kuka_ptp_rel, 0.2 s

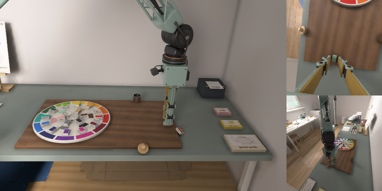R joints 20 44 93 0 44 29, 815 -290 51, 0 0 -100, 76 65 0, 33. Torso joints 51. Base. Camera 68 -699 566, 72 53 -45, 61 -79 5

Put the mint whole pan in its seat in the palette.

PTP_REL {A1 0.00, A2 -0.05, A3 0.02, A4 0.00, A5 0.02, A6 0.00}
